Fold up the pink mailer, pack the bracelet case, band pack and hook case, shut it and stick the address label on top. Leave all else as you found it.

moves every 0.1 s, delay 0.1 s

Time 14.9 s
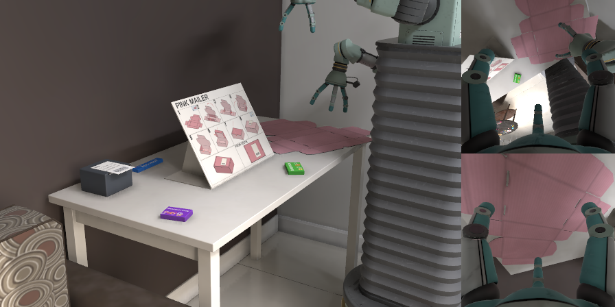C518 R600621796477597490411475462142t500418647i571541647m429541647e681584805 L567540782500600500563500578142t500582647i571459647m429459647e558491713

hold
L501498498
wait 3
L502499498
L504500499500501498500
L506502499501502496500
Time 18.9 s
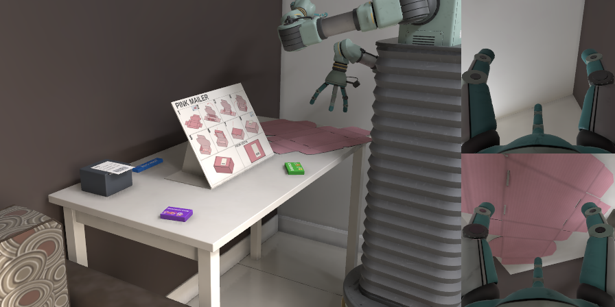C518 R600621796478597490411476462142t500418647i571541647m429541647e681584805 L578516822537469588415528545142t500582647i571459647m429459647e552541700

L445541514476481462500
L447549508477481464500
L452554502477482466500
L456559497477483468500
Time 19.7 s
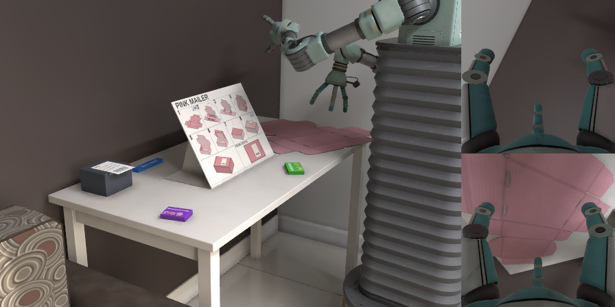C518 R600621796478597490411476462142t500418647i571541647m429541647e681584805 L543552827486515598464591481142t500582647i571459647m429459647e558556700

L475566476478487483500e511516503
L479565473478489485500e511514503
L485562471478490486500e511513503
L490559470479492487500e510511503
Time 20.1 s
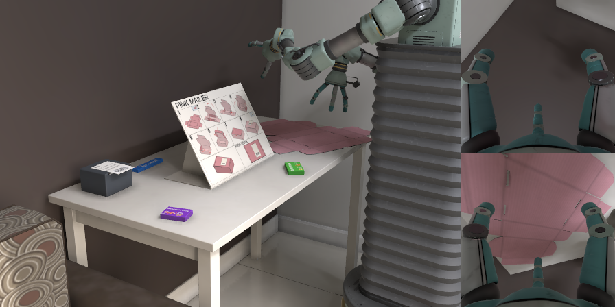C518 R600621796478597490411476462142t500418647i571541647m429541647e681584805 L533576819477543587489588453142t500582647i571459647m429459647e562563700

L494554470481493488500e509511503
L497549470483495489500e509510503
L500543472484496490500e508508503
L502538474486497491500e508507503
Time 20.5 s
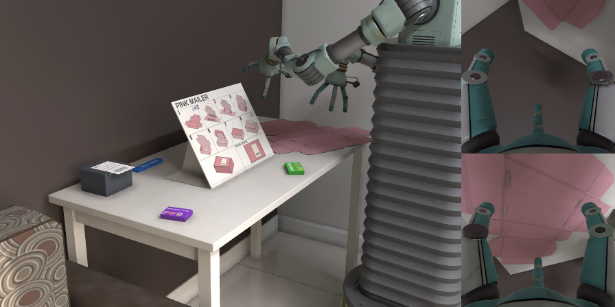C518 R600621796478597490411476462142t500418647i571541647m429541647e681584805 L530596809478565573505575434142t500582647i571459647m429459647e565567699

L504532477488497492500e507506503
L505528479489498493500e506505503
L505522482491499494500e505503503
L504517485493499495500e503502503
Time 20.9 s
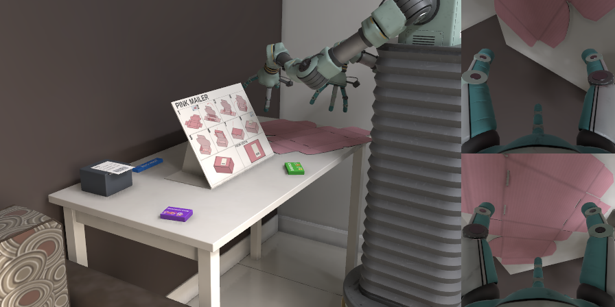C518 R600621796478597490411476462142t500418647i571541647m429541647e681584805 L531609800483577561515563424142t500582647i571459647m429459647e568570699

L503512488495499496500e503501503
L503507492
L502503495498500499500
hold
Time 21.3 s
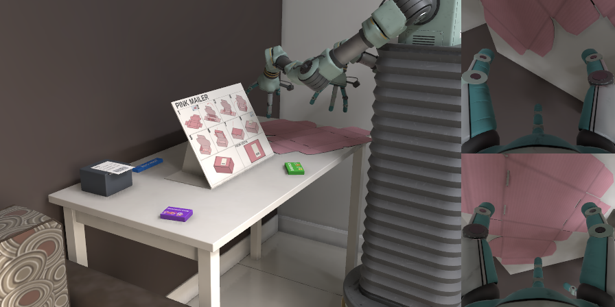C518 R600621796478597490411476462142t500418647i571541647m429541647e681584805 L532615796487582555519557420142t500582647i571459647m429459647e569571699

hold
hold
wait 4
R500516504 L500516498500499500500
R499534508500499499500 L499533497
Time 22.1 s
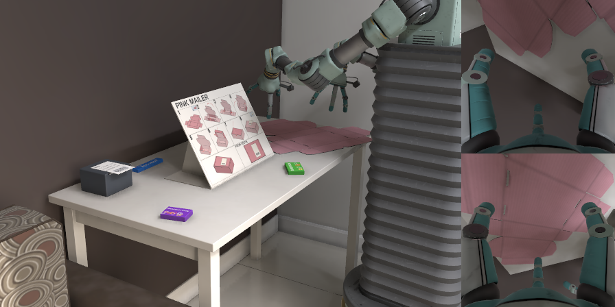C518 R600621796478597490411476462142t500418647i571541647m429541647e681584805 L532615796487583554519556419142t500582647i571459647m429459647e569571699

R499546509 L499546496
R499544508501499500500 L499544496
R499536504 L500536497
R500530502 L501530497
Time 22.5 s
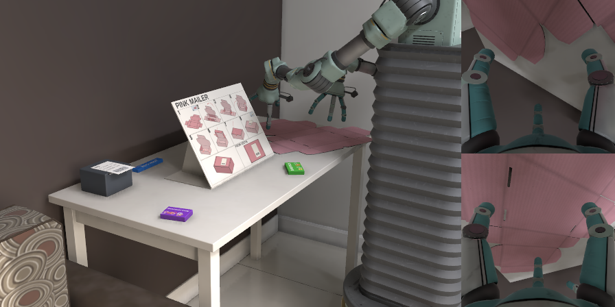C518 R599634799479597490411476461142t500418647i571541647m429541647e682588801 L531628795487583554519556419142t500582647i571459647m429459647e572574700

R501522500 L502521499
R501516499 L501516499
R501512499 L501511499
R500509499 L501508499
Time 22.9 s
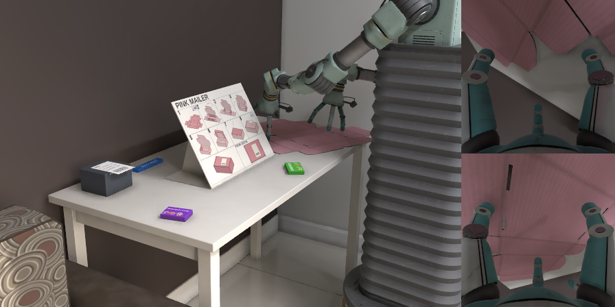C518 R599643800478597491411476460142t500418647i571541647m429541647e682590798 L531637795487583554519556419142t500582647i571459647m429459647e574575703

L501504499
hold
R501499499 L501500498
hold
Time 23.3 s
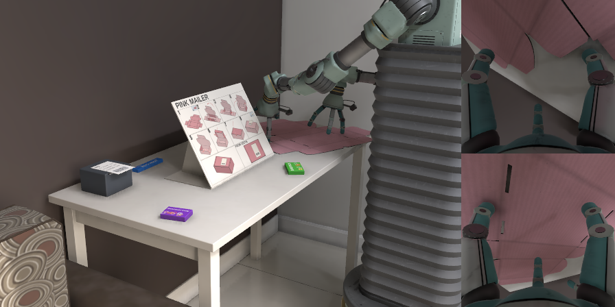C518 R599646800478597491411476460142t500418647i571541647m429541647e682590797 L531640795487583554519556419142t500582647i571459647m429459647e575575704

hold
R501500499500499500500 L506500490501499500500
R501501498500498500500e497502497 L510500482501498500500
R502501497500496500500 L512500475500496500500
R502501495500494500500 L510499473500494500500
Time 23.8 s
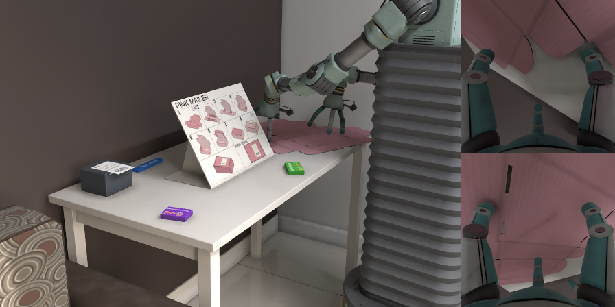C518 R599646800478597491412476460142t500418647i571541647m429541647e682590797 L532640793486583554520556420142t500580647i571459647m429459647e575577701

R503501494500492500500 L509499472500492500500t500503499
R504500494500490501500 L510499470501490500500t500504499
R505500493499488501500 L513499466500488500500
R506500492499487501500t500502501 L515500463500487500500t500504498
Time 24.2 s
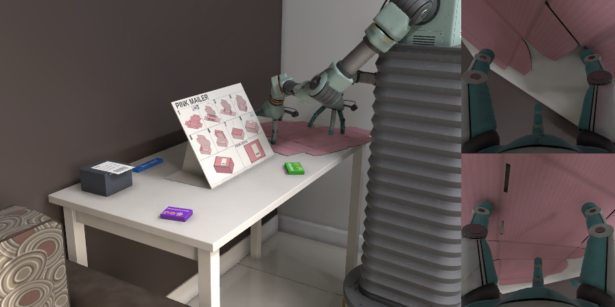C518 R600646798480597489415477453142t500417646i571541647m429541647e682591797 L535640784482583553527556421142t500580647i571459647m429459647e577583689

R506500492499486501500 L517500462500486500500t500504498
R506500492499487501500t500503501 L517500463500487500500t500504498
R506500492499487501500 L519500465500487500500
R506500493499488501500 L518499468500488500500t500504498
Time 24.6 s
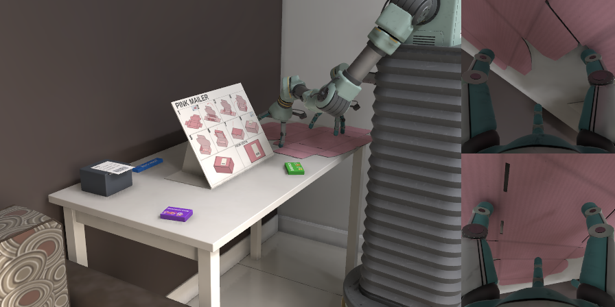C518 R602646796482597486423477440142t500417646i571541647m429541647e683590798 L540640772474583549538556426142t500581647i571459647m429459647e582590677

R506500493499489501500t500503501 L518499472500489500500
R505500495499491500500 L516499476500491500500t500504499
R504500496499493500500t500503501 L512500483500493500500
R503500497499495500500 L508500489
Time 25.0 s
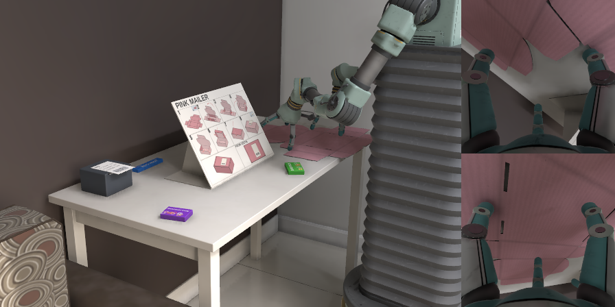C518 R604646794484597484431477431142t500417646i571541647m429541647e684590799 L546640762468583545548556432142t500583646i571459647m429459647e589595669

L504500494500497500500
Rt500503501 L502499497
R501495499 L498494501t500503499
R501487499 L494486504
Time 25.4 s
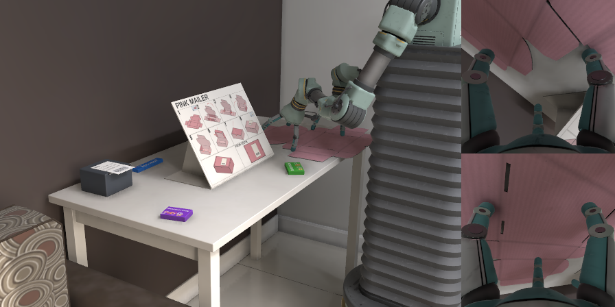C518 R604646793485597483434477428142t500418646i571541647m429541647e683589799 L547640759466583544551555434142t500582647i571459647m429459647e591596667

R501472499500500501500t500501501 L495471504t500501499
R500460499t500498500e497490513 L499460501t500498500
R501466499 L503466499t500497501
R501480499t500498499
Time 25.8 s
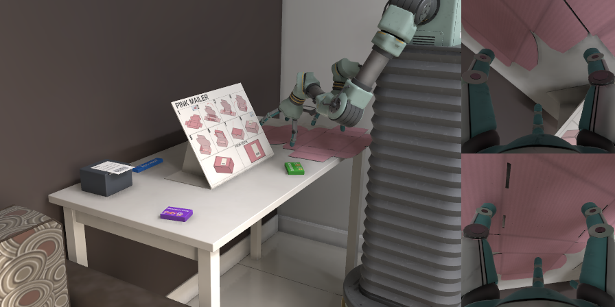C518 R604639793484597483434477428142t500420647i571541647m429541647e684588802 L546633760466583544551555434142t500584646i571459647m429459647e589595668

hold
hold
hold
hold
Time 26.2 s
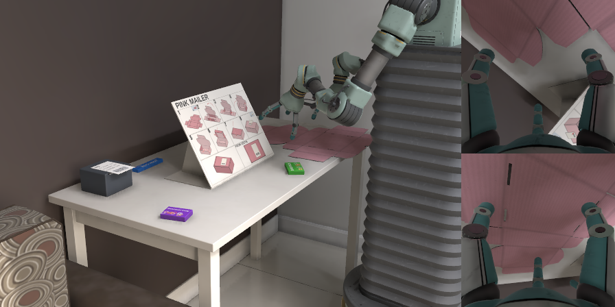C518 R604634793484597483434477428142t500418647i571541647m429541647e683586803 L546628760466583544551556434142t500582647i571459647m429459647e588595669

L501498499
hold
hold
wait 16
R501492500t500509500i493496500m507496500 L502489498499504500500t500492500i493504500m507504500
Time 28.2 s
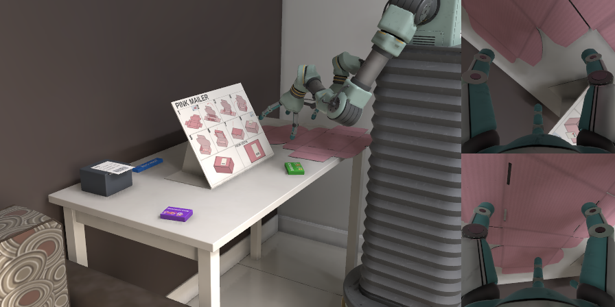C518 R604634793484597483435477428142t500418646i571541647m429541647e683586803 L546628760466583544551556434142t500582647i571459647m429459647e588595669

R501485501t500513500i490494500m510494500 L503480497498508500500t500488500i489506500m511506500
R501479504t500512500i490495500m510494500 L504476495495516500500t500489500i490506500m510506500
R502480507500499500500t500508499i491495499m509495499 L505481494493522500500t500492499i491505499m509505499
R502481511501497499500t500506500i491495500m509495500 L506487493491526500500t500494500i490506500m510506500
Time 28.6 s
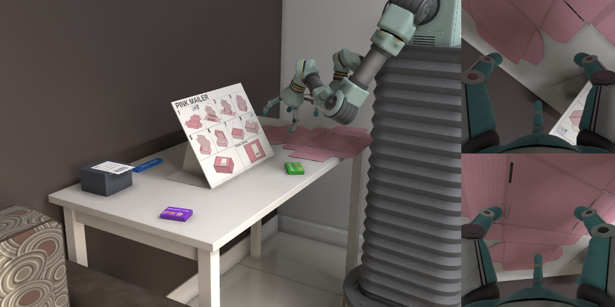C518 R604630794484597483434477428122t500431647i560535647m440535647e683585805 L547623759471585545543553427123t500570647i560465647m440465647e586593668

R502482513502496498500t500505500i491494500m510495500 L506491493491527499500t500495500i490506500m510506500
R502482513502496498500t500505500i490494500m510494500 L507493493491528499500t500494500i490506500m510506500
R502482513502496498500t500507500i490494500m510494500 L507494493491528499500t500493500i490506500m510506500
R503482513502496499500t500508500i490494500m510494500 L507494493491528499500t500492500i490506500m510506500
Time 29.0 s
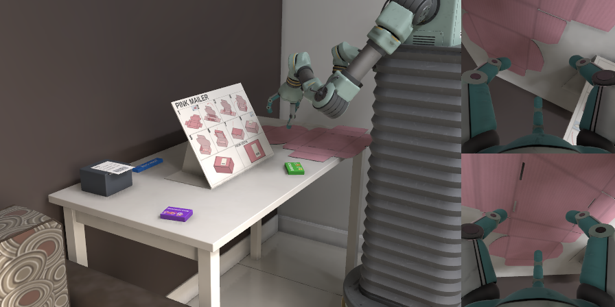C518 R605624798487598484437479425099t500438647i548528647m452528647e682581810 L550620757486589542517544412099t500562647i548473647m452472647e577588666

R503482513502495499500t500508500i490494498m510494498 L507494493491528499500t500492500i490506497m510506497
R503483514502495498500t500508500i490494494m510494494 L507494492490528499500t500491500i490506493m510506493
R503484515502495498500t500508500i490494490m510494490e493488509 L508495493490528500500t500491500i489506489m511506489
R503484515502496498500t500508500i489494488m511494488e494488508 L507495493491528500500t500492500i490506489m510506489
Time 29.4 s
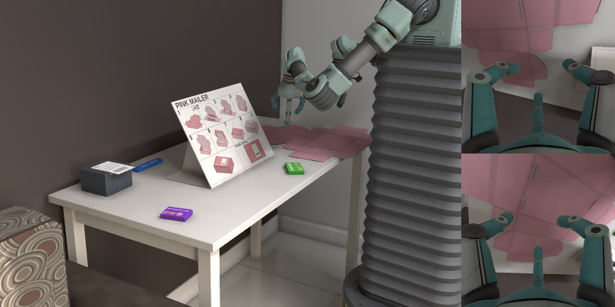C518 R606619803489598486441482421072t500448647i535520643m465520643e681576814 L552619754499594535487534407071t500551647i534480642m466480642e569581667

R503484515502496498500t500512494i496498494m504498494e495489508 L507495493491527500500t500489493i496502494m504502494
R503483515503496498500t500512491i497498496m503498496 L507494493491527499500t500488490i497502497m503502497
R503484514502496498500t500512488i498499498m502499498 L508494494491526499500t500488488
R502488510502497499500t500510494i497498498m503498498 L505495496494519499500t500490495i497501498m503502498
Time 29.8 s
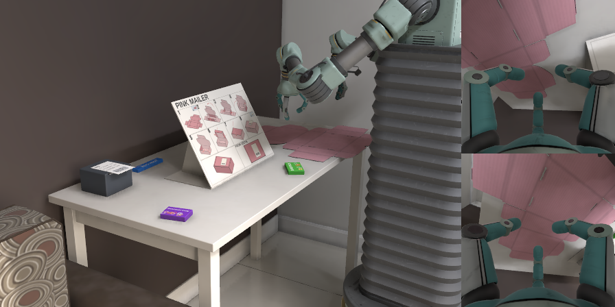C518 R606614808492599488445486418051t500463640i528516634m472516634e680572817 L555618752509597523457524413050t500537639i527484633m473484633e564576670

Rt500509500i489494494m510494494 L503497498497510500500t500492499i488506494m512506494
Rt500498502i499500500m501500500 Lt500502501i500500499m500500499
Rt500499497i502501501m498501501 Lt500501497i503499501m497498501
Rt500500496i501501501m499501501 Lt500501498
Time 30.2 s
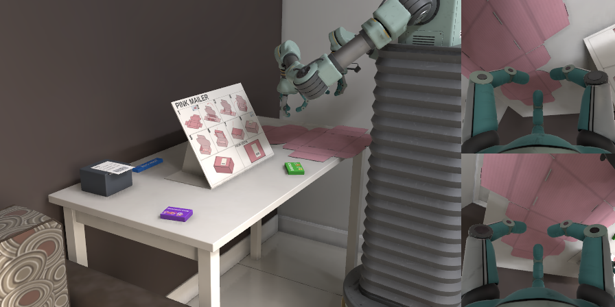C518 R607612811493599489446487417039t500469637i522513631m478513631e679569819 L556617751512598518447521418038t500531636i522487631m478487631e562573672

Rt500500497i502501501m497501501 Lt500499497 B499500500
Rt500500499 Lt500499499 B491500503
Ri502501501m498501501 B479499506
B471499509
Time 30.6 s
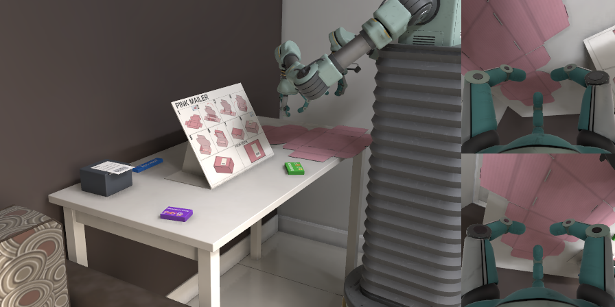C518 R607612810493599488446487417043t500469633i525514632m474514632e680569819 L556618750512598517447521418044t500530633i526485632m474485632e563573672

B475499507
hold
hold
L493503506499500499500
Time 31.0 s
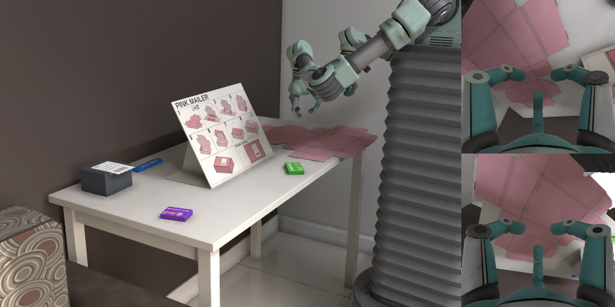C518 R615610801492599490448487416044t500470633i526515633m474515633e685569814 L565616741510598519448521417044t500530633i526485632m474485632e571573664

L494503505
hold
hold
hold
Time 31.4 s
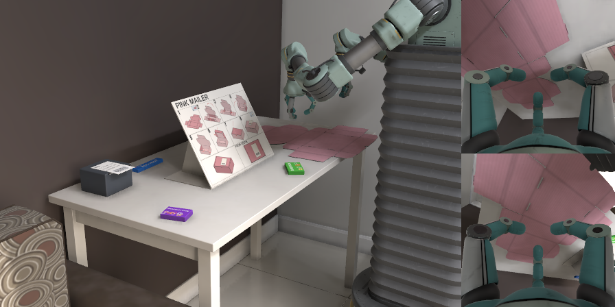C518 R611612804494599488448487416044t500470633i526515633m474515633e684569814 L561618744512598517449521417044t500530633i526485632m474485632e570573665

hold
hold
hold
hold
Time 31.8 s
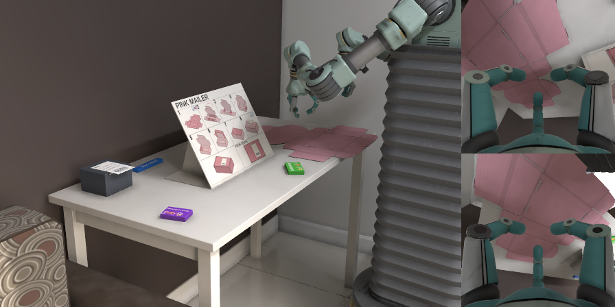C518 R613611803493599489448487416044t500470633i526515633m474515633e685569814 L563617742511598518448521417044t500530633i526485632m474485632e570573664

hold
R493518493502500499500 L506516485
R484538488504500498500 L510534471
R476556482506499497500 L513549461500499500500
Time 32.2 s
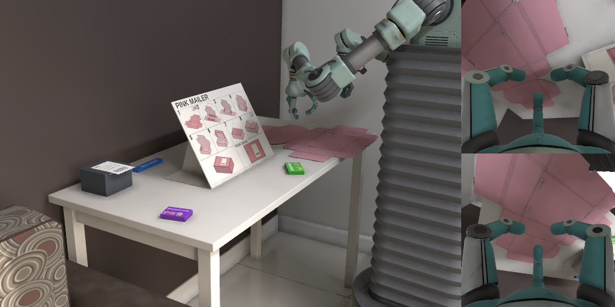C518 R611614803494599490448488416044t500470633i526515633m474515633e684570813 L563619741511598518448521417044t500530633i526485632m474485632e571574664

R474559482507499497500 L511551461
R475557483507499497500 L510548467e527523472
R479554486507500497500 L508546473500499501500
R483548490505500498500 L507541483
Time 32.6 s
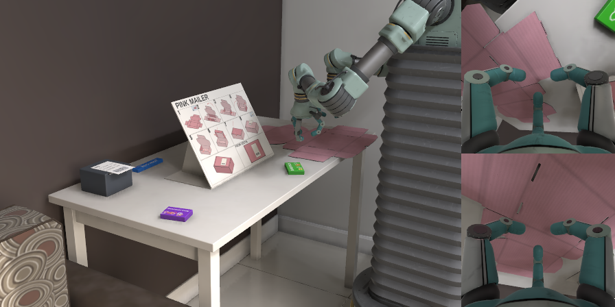C518 R602635797498600496448496415044t500470633i526515633m474515633e675579801 L566637728512598518449521417044t500530633i526485632m474485632e579582651

R489543493 L505536490
R494535496 L503524495
R498527498
R500520499
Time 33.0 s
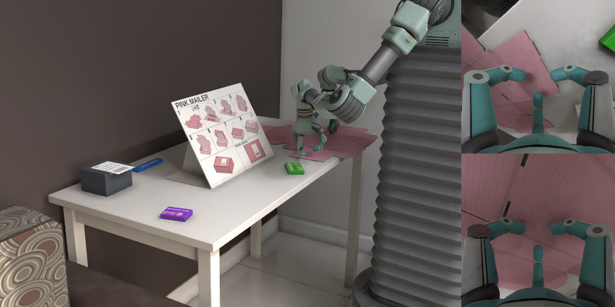C518 R598649795500600499448500415044t500470633i526515633m474515633e668582792 L568649725511598518450521416044t500530633i526485632m474485632e585587648

R501515499501500500500
R501512499
R501510499
Ri498499499m502499499
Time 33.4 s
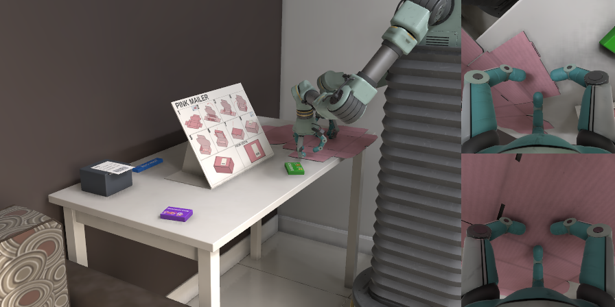C518 R598654795500600500448500414044t500470632i526515632m475514632e667583790 L568649725510598518449521416044t500530633i526485632m474485632e586587648

R502508500t500502500i494497499m505498499 L500499501
R502508500t500505499i491496497m508496497
Rt500506498i491495497m509495497
Rt500504500i497498499m503498499
